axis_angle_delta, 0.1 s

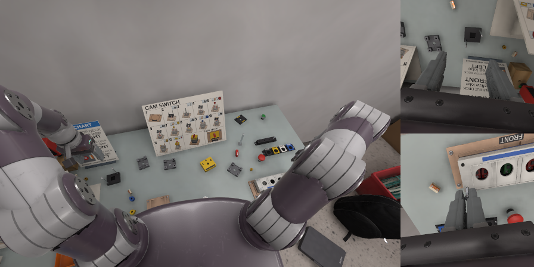R 291 -508 100, 0 -1 -100, -11 99 -1, 8. L 369 376 277, 1 0 -100, -6 100 0, 64. Base. Camera 13 -10 891, 56 -7 -82, -12 -99 0

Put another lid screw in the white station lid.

right position: 0.1 0.0 -0.2; gripper: 0.0
left position: 0.0 0.0 0.0; rotation: 0.27 -0.96 0.03 0.1
base: 0.0 0.0 0.0
